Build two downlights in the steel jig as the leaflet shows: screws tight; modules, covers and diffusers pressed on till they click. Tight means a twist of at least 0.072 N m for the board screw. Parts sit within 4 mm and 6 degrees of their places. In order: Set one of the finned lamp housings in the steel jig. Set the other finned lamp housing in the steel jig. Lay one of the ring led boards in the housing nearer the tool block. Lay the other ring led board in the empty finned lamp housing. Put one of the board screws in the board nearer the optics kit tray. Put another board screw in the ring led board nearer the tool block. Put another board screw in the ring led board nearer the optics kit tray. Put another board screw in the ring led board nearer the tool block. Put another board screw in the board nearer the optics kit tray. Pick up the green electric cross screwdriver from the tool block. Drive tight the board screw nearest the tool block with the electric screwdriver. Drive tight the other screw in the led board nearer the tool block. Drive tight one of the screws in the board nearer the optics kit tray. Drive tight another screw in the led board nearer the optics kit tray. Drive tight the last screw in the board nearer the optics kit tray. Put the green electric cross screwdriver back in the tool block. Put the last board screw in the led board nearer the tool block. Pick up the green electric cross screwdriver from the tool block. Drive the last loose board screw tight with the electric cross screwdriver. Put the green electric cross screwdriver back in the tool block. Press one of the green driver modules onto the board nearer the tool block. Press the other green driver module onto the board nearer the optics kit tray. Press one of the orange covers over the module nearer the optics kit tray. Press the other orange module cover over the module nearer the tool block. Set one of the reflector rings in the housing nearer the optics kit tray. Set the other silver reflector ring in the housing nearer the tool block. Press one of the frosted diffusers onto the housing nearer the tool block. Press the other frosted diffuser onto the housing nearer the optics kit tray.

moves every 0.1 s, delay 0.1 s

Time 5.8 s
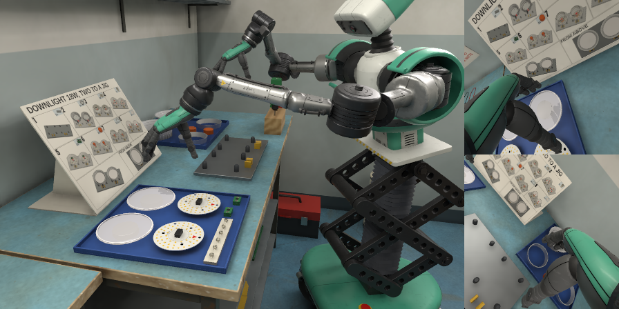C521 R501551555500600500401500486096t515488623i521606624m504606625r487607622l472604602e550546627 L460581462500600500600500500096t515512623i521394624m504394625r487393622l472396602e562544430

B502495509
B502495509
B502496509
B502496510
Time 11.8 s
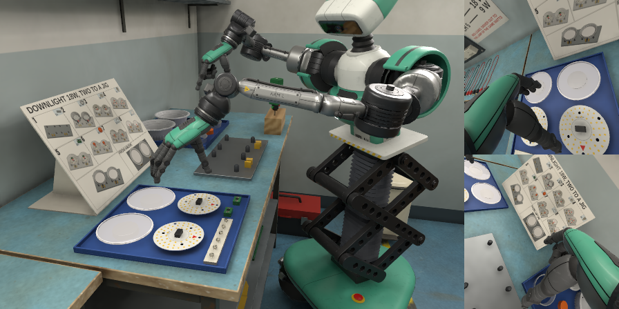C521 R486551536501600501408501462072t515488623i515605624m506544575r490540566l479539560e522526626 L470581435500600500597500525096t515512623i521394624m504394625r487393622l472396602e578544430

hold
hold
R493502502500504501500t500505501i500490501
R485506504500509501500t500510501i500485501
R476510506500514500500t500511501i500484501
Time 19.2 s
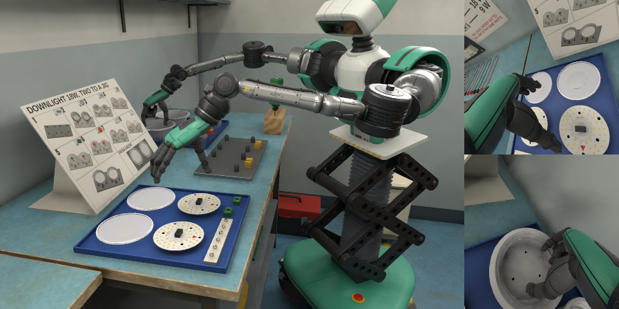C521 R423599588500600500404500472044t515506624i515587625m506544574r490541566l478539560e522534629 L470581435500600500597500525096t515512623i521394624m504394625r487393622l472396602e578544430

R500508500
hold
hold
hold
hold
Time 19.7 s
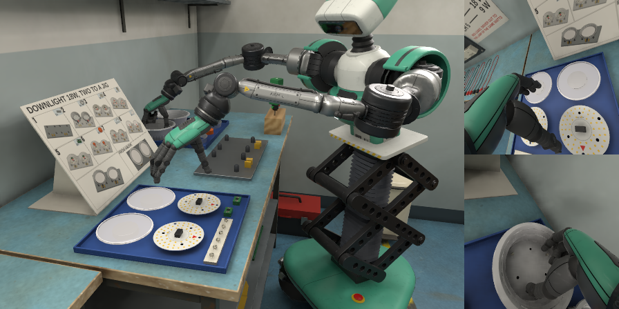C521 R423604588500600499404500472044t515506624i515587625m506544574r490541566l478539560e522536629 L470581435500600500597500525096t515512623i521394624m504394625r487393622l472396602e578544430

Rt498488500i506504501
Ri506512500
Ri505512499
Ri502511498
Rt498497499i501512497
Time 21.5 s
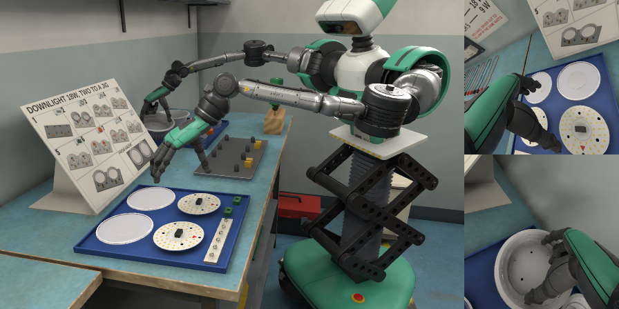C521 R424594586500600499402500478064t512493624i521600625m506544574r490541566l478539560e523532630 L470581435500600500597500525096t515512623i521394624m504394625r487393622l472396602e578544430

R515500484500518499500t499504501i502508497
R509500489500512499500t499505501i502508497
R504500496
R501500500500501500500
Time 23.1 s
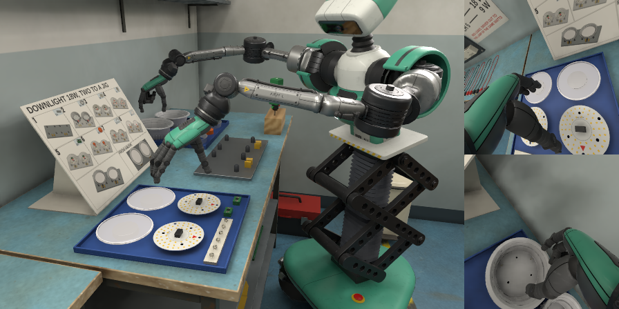C521 R422584589500600500401500483046t515505624i515588626m506544575r490540566l479539559e523529629 L470581435500600500597500525096t515512623i521394624m504394625r487393622l472396602e578544430

R501501500
R500510500
R500521500501500500500
R500528500
R500530500
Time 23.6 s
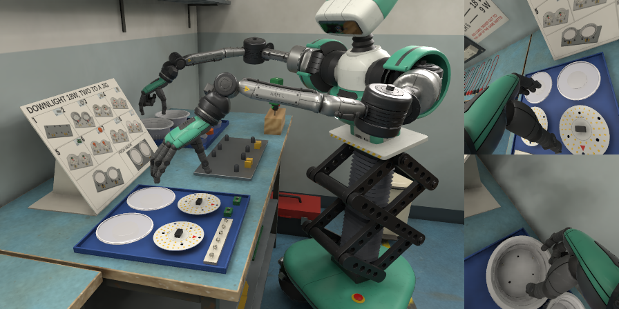C521 R422588589500600500401500483044t515506625i515587626m506544575r490540566l479539559e522531629 L470581435500600500597500525096t515512623i521394624m504394625r487393622l472396602e578544430

R500527501
R500523501
R500518500
R501514500
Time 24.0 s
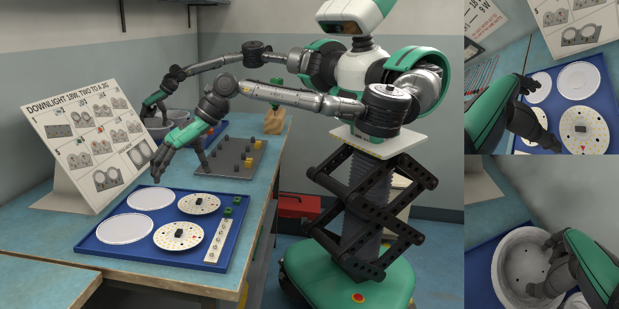C521 R422599589500600500401500483044t515506625i515587626m506544575r490540566l479539559e521534628 L470581435500600500597500525096t515512623i521394624m504394625r487393622l472396602e578544430

R500507500
hold
hold
R501499500
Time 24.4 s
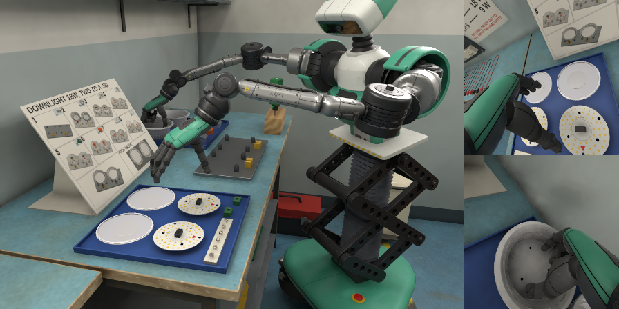C521 R422604589500600500401500483044t515506625i515587626m506544575r490540566l479539559e521535627 L470581435500600500597500525096t515512623i521394624m504394625r487393622l472396602e578544430

hold
Rt498490500i506509500
Rt498488500i506512499
Ri505512499
Ri502509499
Rt497493498i501509498
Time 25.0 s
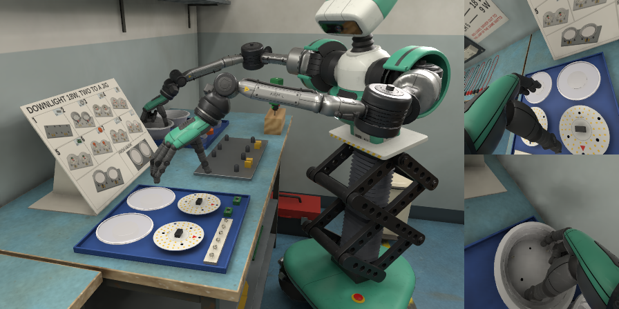C521 R422604589500600500401500483058t514498625i521597625m506544575r490540566l479539559e521535627 L470581435500600500597500525096t515512623i521394624m504394625r487393622l472396602e578544430

Rt496489497i501512497
Rt496487496i502516495
Ri502519494
Ri502520493
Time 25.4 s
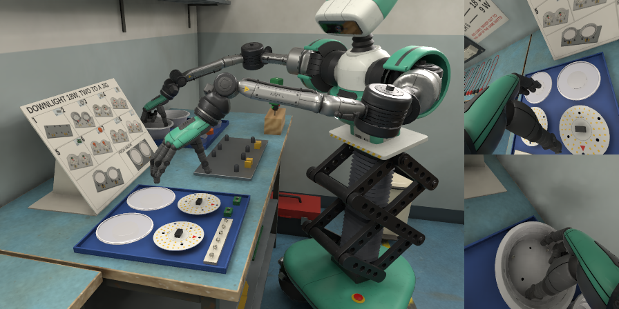C521 R422604589500600500401500483057t512499625i521599626m506544575r490540566l479539559e521535627 L470581435500600500597500525096t515512623i521394624m504394625r487393622l472396602e578544430

Rt498485496i501519493
hold
hold
R500492500
R500482500e501491501
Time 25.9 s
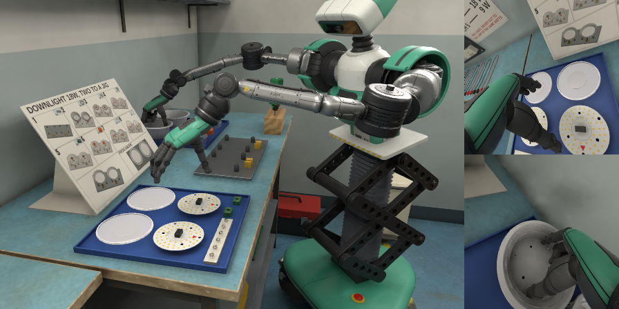C521 R422604589500600500401501483056t512501626i521601626m506544575r490540566l479539559e521535627 L470581435500600500597500525096t515512623i521394624m504394625r487393622l472396602e578544430

R502468498500502500500
R506461495500505500500
R511471491500511500500
R514487486500517500500t501500500i500505498
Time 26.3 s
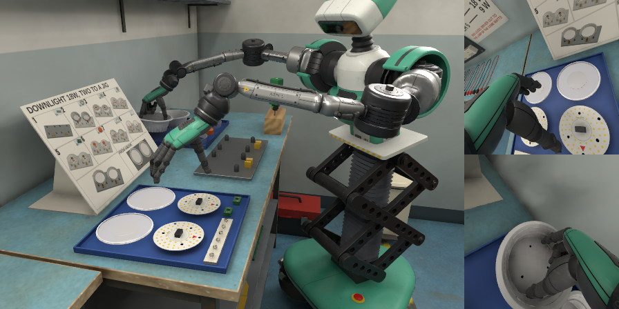C521 R422595589501600501401501485057t512501626i521602625m506544575r490540566l479539559e522531628 L470581435500600500597500525096t515512623i521394624m504394625r487393622l472396602e578544430

R515498483500519499500i500497502
R512500486500516500500
R506500493
Ri500499500
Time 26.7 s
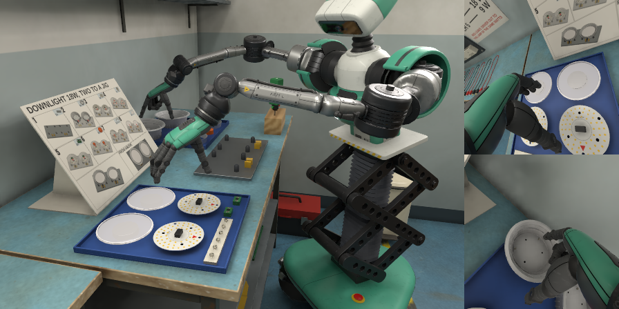C521 R428589582500600500401500510069t511494624i522612621m506544575r490540566l479539559e523528628 L470581435500600500597500525096t515512623i521394624m504394625r487393622l472396602e578544430

hold
R500500500500500500500
hold
Ri500499501
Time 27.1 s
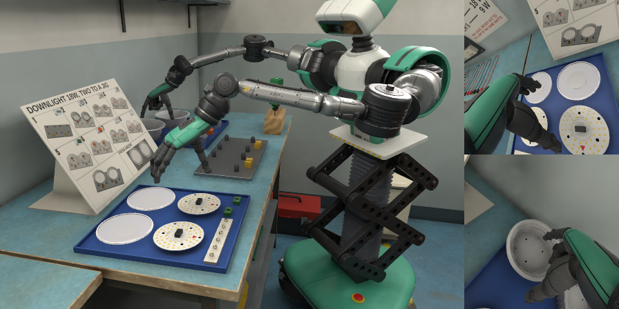C521 R428589582500600501401500513068t512494624i522611622m506544575r490540566l479539559e522528628 L470581435500600500597500525096t515512623i521394624m504394625r487393622l472396602e578544430

hold
Ri499500500
R499499501500499500500t503502500i493485503
R493498502500495501500t503508500i493484503
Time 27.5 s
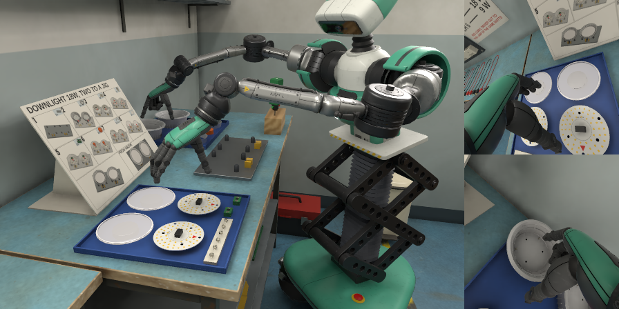C521 R428589582500600501401500512068t512494624i522611622m506544575r490540566l479539559e522528628 L470581435500600500597500525096t515512623i521394624m504394625r487393622l472396602e578544430

R488498503501492502500t503511500
R485498504501490502500i499492499
R484498503501490502500i500493499
R484498504501490503500i500496500
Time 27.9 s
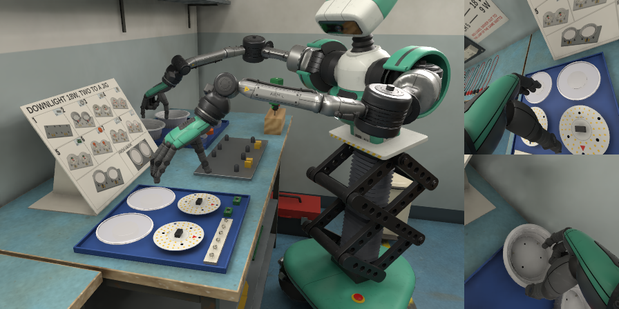C521 R425589583498600501400498504051t515503625i515594626m506544575r490540566l479539559e522528627 L470581435500600500597500525096t515512623i521394624m504394625r487393622l472396602e578544430

R484498504501490503500t500503500m500500499
R485498504501490503500t500501500i500499500
R486498503501491503500i500498500
R491499502500495502500t500499500
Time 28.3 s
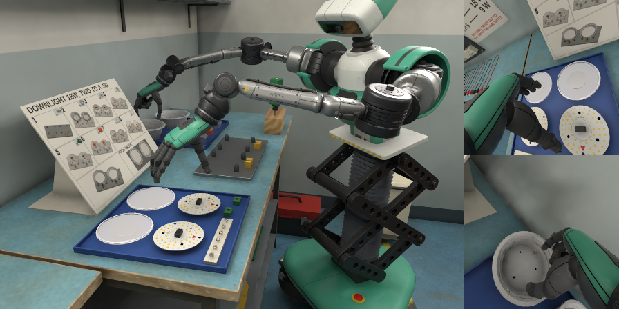C521 R417588584495600502401495487044t515507624i515589625m506544574r490540566l479539559e520530624 L470581435500600500597500525096t515512623i521394624m504394625r487393622l472396602e578544430

hold
hold
R501499501500500500500
hold
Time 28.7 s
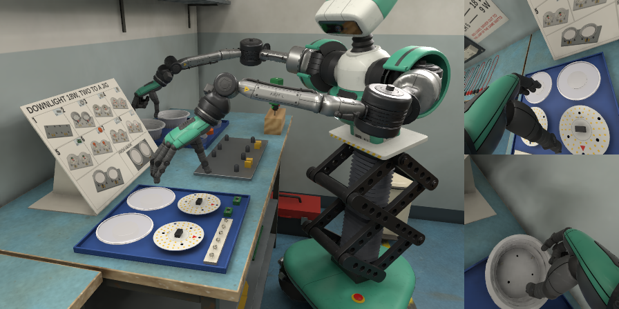C521 R415588585493600502402494483044t515506624i515587625m506544574r490540566l479539559e519531623 L470581435500600500597500525096t515512623i521394624m504394625r487393622l472396602e578544430

hold
R500508499
R500517498
R500523498500500499500
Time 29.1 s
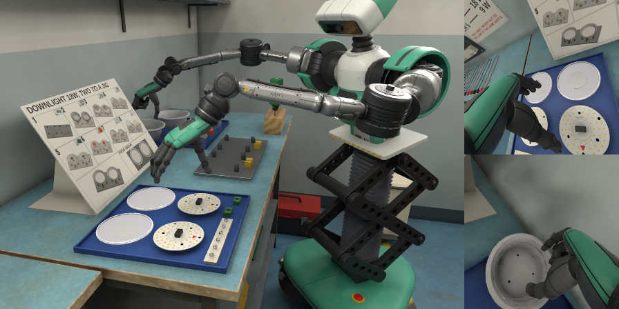C521 R415591585493600502402494483044t515506624i515587625m506544574r490540566l479539559e519531623 L470581435500600500597500525096t515512623i521394624m504394625r487393622l472396602e578544430

R499523499
R500521500
R501518500
R500513500
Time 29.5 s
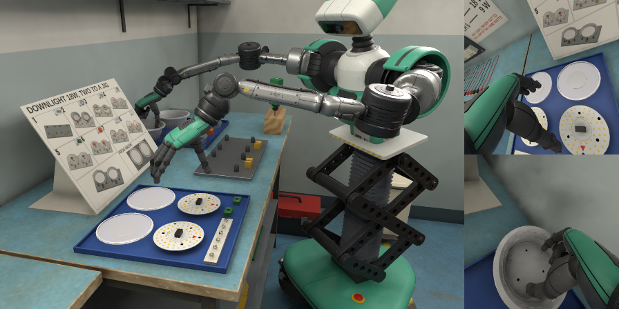C521 R415600584494600502402495483044t515506624i515587625m506544574r490540566l479539559e518535621 L470581435500600500597500525096t515512623i521394624m504394625r487393622l472396602e578544430

R500511500
R500506500
hold
hold
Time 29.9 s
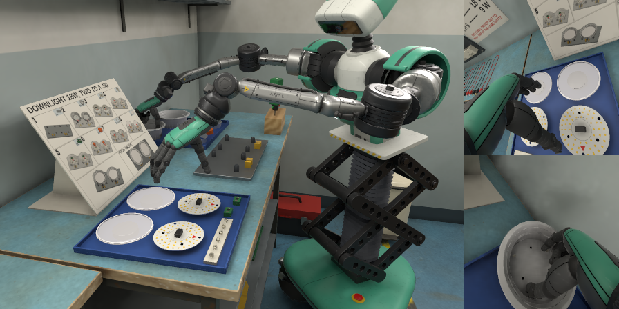C521 R415604584494600502402495483044t515506624i515587625m506544574r490540566l479539559e517536621 L470581435500600500597500525096t515512623i521394624m504394625r487393622l472396602e578544430

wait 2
Rt497485499i505504501
Ri506515498
Ri505515498
Rt498493499i502514497
Rt497492497i503515496
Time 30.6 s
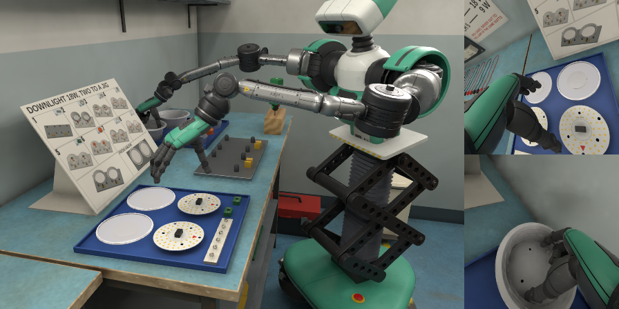C521 R415604584494600502402495483058t513496624i520595625m506544574r490540566l479539559e517536621 L470581435500600500597500525096t515512623i521394624m504394625r487393622l472396602e578544430

Rt496492497i504519494
Rt495490496i504520494
Rt497492498i503519493
Rt499493499i501519493
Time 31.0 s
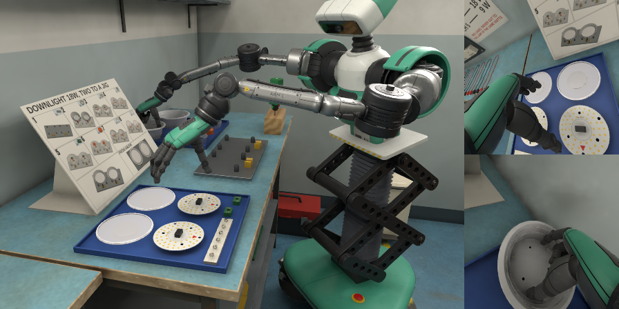C521 R415604584494600502402495483056t511501625i523599625m506544574r490540566l479539559e517536621 L470581435500600500597500525096t515512623i521394624m504394625r487393622l472396602e578544430

Rt501495500i499520493
hold
hold
hold
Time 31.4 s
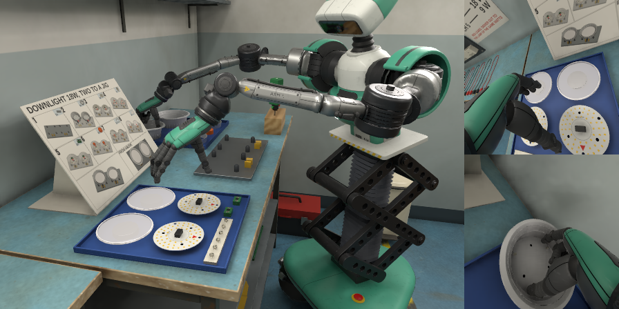C521 R415604584495600502402495483054t512506626i522605624m506544574r490540566l479539559e517536621 L470581435500600500597500525096t515512623i521394624m504394625r487393622l472396602e578544430

R499499500
R499498500500501501500
R499496500
R499495501
R499494501
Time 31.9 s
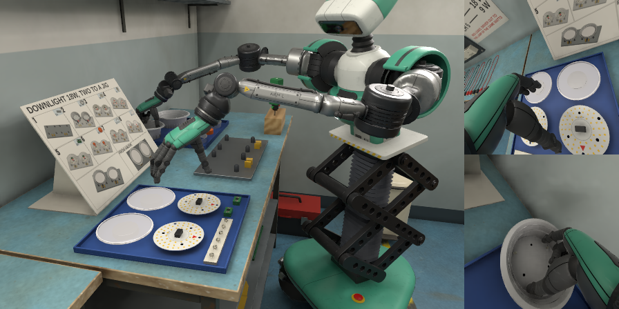C521 R415604584495600502402495483054t513506626i521605624m506544574r490540566l479539559e517536621 L470581435500600500597500525096t515512623i521394624m504394625r487393622l472396602e578544430

R499493500
R499493500
R499493500
R500495500
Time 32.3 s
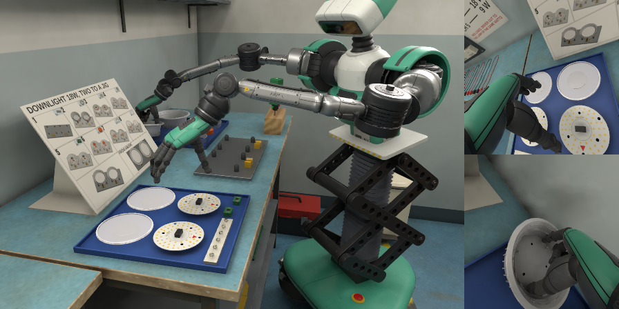C521 R415602584494600502401495484053t513506626i521606624m506544574r490540566l479539559e517536621 L470581435500600500597500525096t515512623i521394624m504394625r487393622l472396602e578544430

R500496500
hold
hold
R501498500
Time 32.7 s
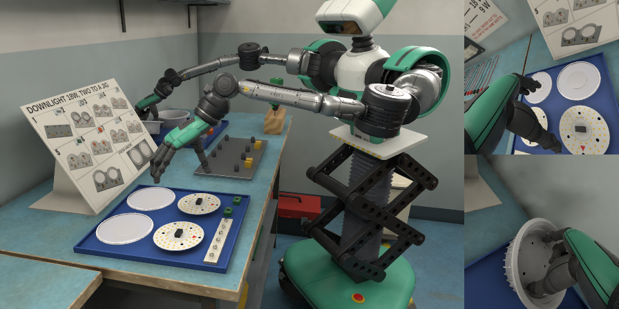C521 R415601584494600502402494484053t513507626i521606624m506544574r490540566l479539559e517535621 L470581435500600500597500525096t515512623i521394624m504394625r487393622l472396602e578544430

hold
hold
R502500500
R503500501
R504501501
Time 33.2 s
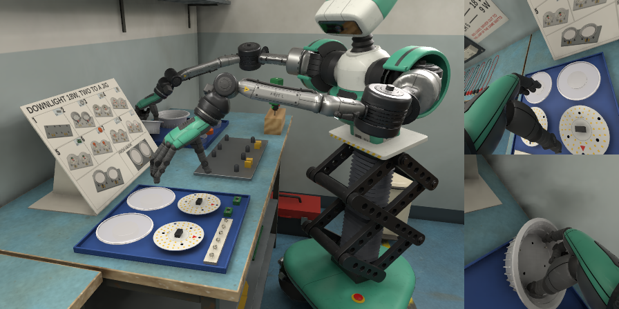C521 R415601584494600502402494484053t513507626i521607624m506544574r490540566l479539559e518535621 L470581435500600500597500525096t515512623i521394624m504394625r487393622l472396602e578544430

R504502501
R505503501
R506503501
R505502502
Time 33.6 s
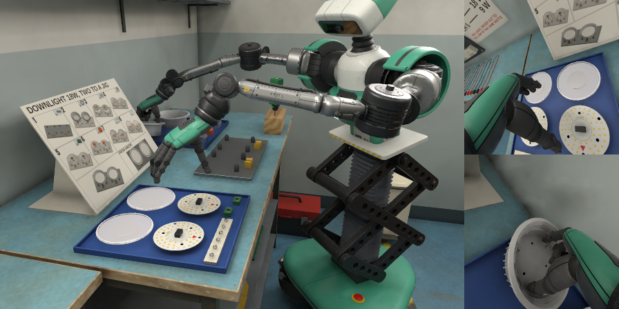C521 R416602585494600502402494484053t513507626i521607624m506544574r490540566l479539559e519535623 L470581435500600500597500525096t515512623i521394624m504394625r487393622l472396602e578544430

R504502502
R504502501
R503502500
hold
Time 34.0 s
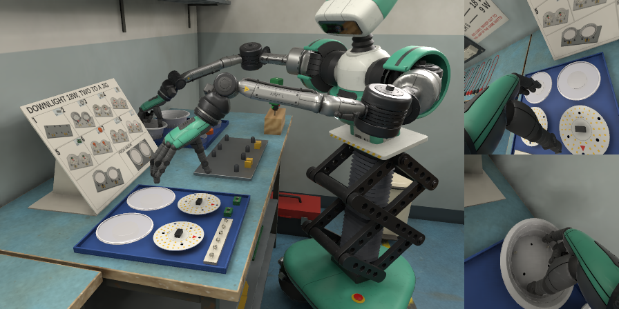C521 R418603585494600502402494484053t513507626i521607624m506544574r490540566l479539559e519535625 L470581435500600500597500525096t515512623i521394624m504394625r487393622l472396602e578544430

hold
hold
Rt503493498i494487502
Rt503498498i494481502
Ri495481502
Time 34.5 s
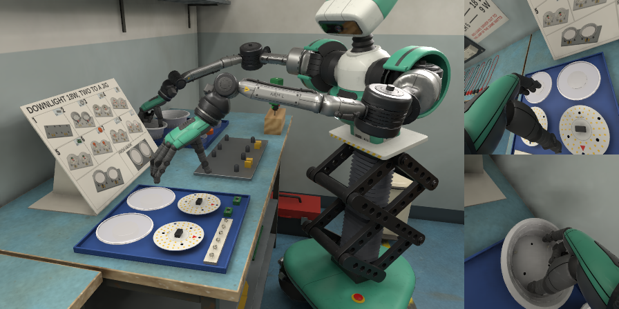C521 R418603585494600502401495484053t513507626i520606624m506544574r490540566l479539559e519535625 L470581435500600500597500525096t515512623i521394624m504394625r487393622l472396602e578544430

Rt501515500i499479502m500500499r500501499l500500499
Rt502536494i502463495m500500497r500500497l500500497
R500498500t500502500i500499500m500500501r500501500l500500501
R500497500t500488500i500511499r500500501l500500501
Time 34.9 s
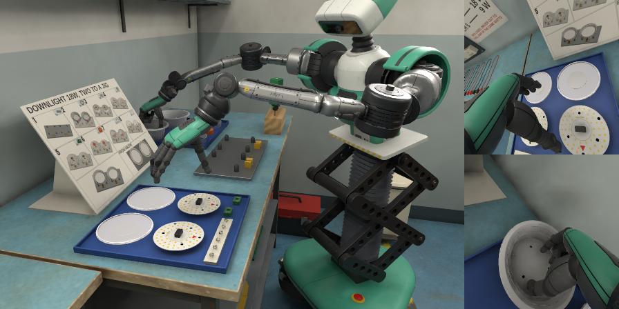C521 R419604585494600502402494484027t515518625i515576626m506544573r490540565l479539558e520536625 L470581435500600500597500525096t515512623i521394624m504394625r487393622l472396602e578544430

R500496500i499522501m500500502
R501495500e500495500
R501495501
R500496500
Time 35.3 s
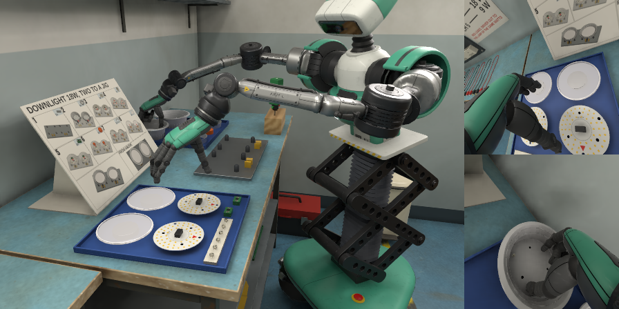C521 R418603585494600502402494484042t515508625i515586625m506544574r490540566l479539559e520535625 L470581435500600500597500525096t515512623i521394624m504394625r487393622l472396602e578544430

hold
hold
hold
Ri506499500m500497504
Rm499502510
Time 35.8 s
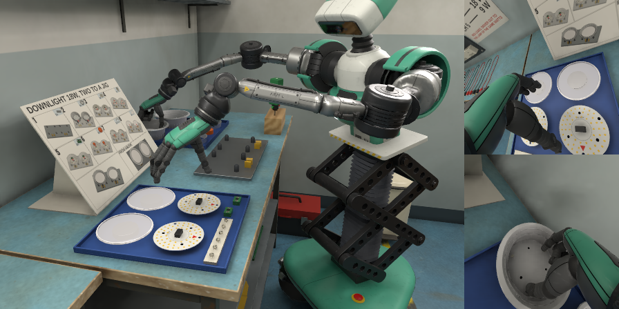C521 R418601586494600502402494484045t515506625i515587625m506544574r490540566l479539559e520534625 L470581435500600500597500525096t515512623i521394624m504394625r487393622l472396602e578544430

Rm499504511
Rm499505511
Rm500507511
Rm500508511
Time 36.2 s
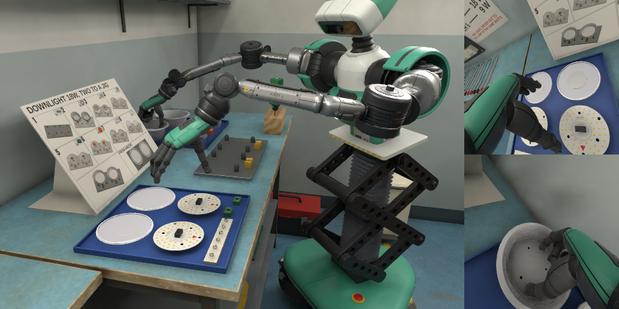C521 R418601586494600502402494484045t515506625i521586625m505546586r490540566l479539559e520534625 L470581435500600500597500525096t515512623i521394624m504394625r487393622l472396602e578544430

Rm499509511
Rm499510510
Rm500511509
Rm500513509
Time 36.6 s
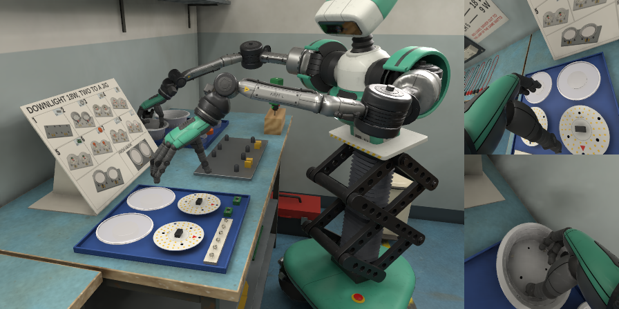C521 R418601586494600502402494484051t515506625i521586625m505558601r490540566l479539559e520534625 L470581435500600500597500525096t515512623i521394624m504394625r487393622l472396602e578544430

Rm500511507
Rm500508506
R500499500500501500500m500505505
R500499499499506500500m500504505
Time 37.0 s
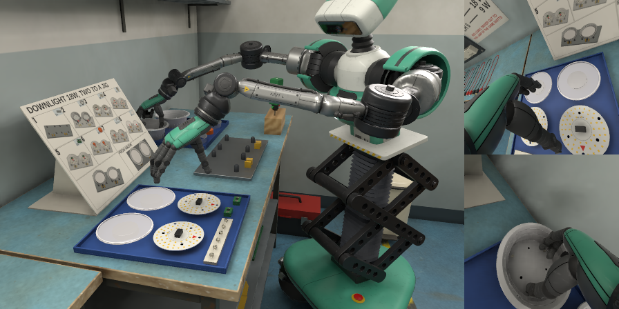C521 R418601586494600502401494484057t515506625i521586625m505571610r490540566l479539559e520534625 L470581435500600500597500525096t515512623i521394624m504394625r487393622l472396602e578544430

R500499498499512500500m500504505
R500500497499516500500m500504505
R499500497499517500500m500504504
R499500498499515500500m500505504
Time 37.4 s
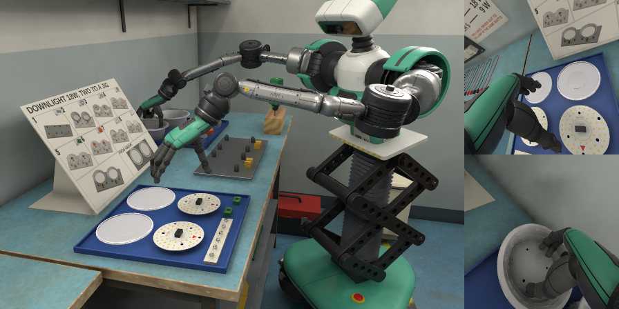C521 R418602585494600502400494502060t515506625i521586625m505576617r490540566l479539559e519533623 L470581435500600500597500525096t515512623i521394624m504394625r487393622l472396602e578544430

R499500498500512500500m500505504
R500503499500508500500m499505504
R500505499500504500500m499505504
R500504500500502500500m500505503
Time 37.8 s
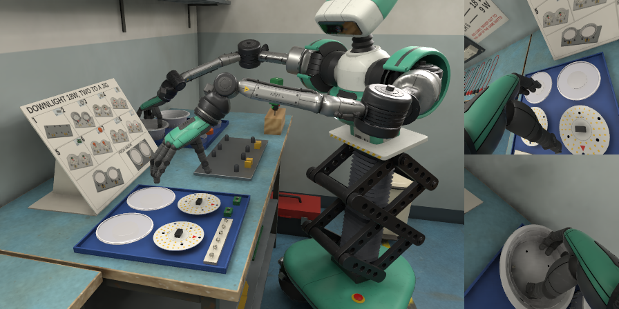C521 R418602584494600502402494517063t515506625i521586625m504582622r490540566l479539559e517533620 L470581435500600500597500525096t515512623i521394624m504394625r487393622l472396602e578544430

R500502500m500504503
hold
hold
Rt498491500i500508500m500508500
Rt498488500i500507501m500520499
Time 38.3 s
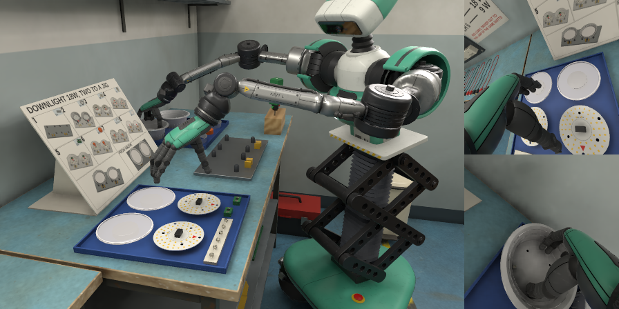C521 R418603584494600502402494518066t515506625i521586625m504587626r490540566l479539559e517533619 L470581435500600500597500525096t515512623i521394624m504394625r487393622l472396602e578544430

Ri500507500m500520499
Rt499488498i500506500m500521498
Rt499479495i500507500m500521496
Rt499473492m500521496
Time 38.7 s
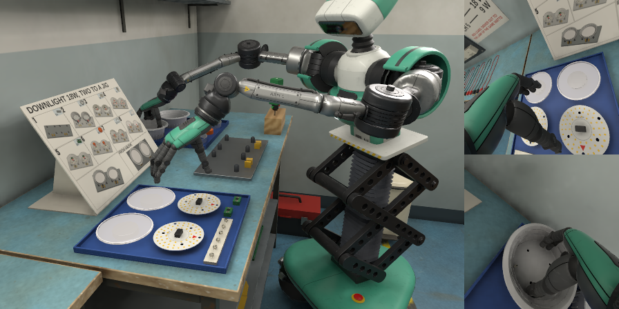C521 R418603584494600502402494518077t513503626i521594626m504597626r490540566l479539559e517533619 L470581435500600500597500525096t515512623i521394624m504394625r487393622l472396602e578544430

Rt500471491i500507498
Rt501470490i500510496
Rt503470490i500514494m499521496
hold
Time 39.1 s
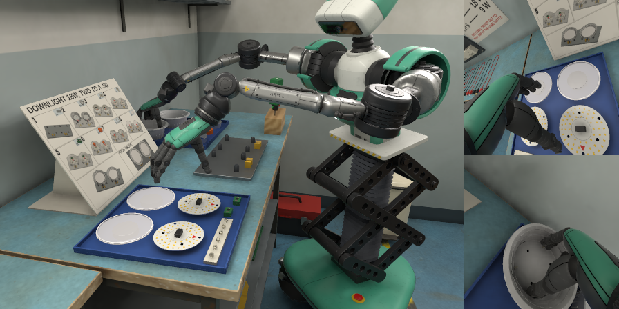C521 R418603584493600502402493518081t511503626i521600626m505598627r490540566l479539559e517533620 L470581435500600500597500525096t515512623i521394624m504394625r487393622l472396602e578544430

Rt504488498i500512496m499516497
Rt504486497i500510496m499521495
Rt505491498i501510496m499521495
R500500501t505491498i501515494m499521495
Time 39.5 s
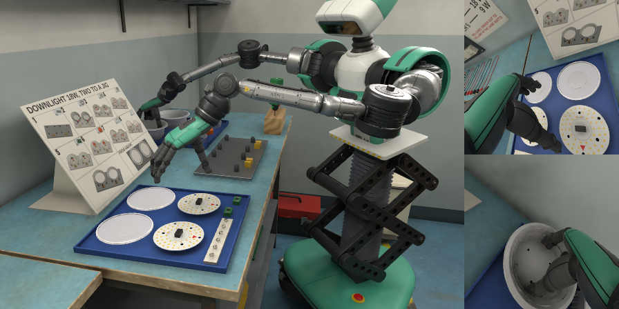C521 R418603584494600502402493518082t513506626i521604625m504601627r490540566l479539559e517533619 L470581435500600500597500525096t515512623i521394624m504394625r487393622l472396602e578544430

R500499501t505489498i502514494m499521494
R500497500t504482498i502508497m498520493
R500495500
R500493500
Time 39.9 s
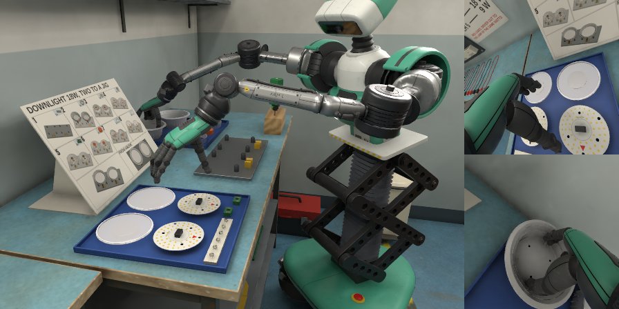C521 R418603584495600502402494518082t517514626i521611622m505610626r490540566l479539559e517533620 L470581435500600500597500525096t515512623i521394624m504394625r487393622l472396602e578544430

R500493500
R500493500
R500494500
R501494500
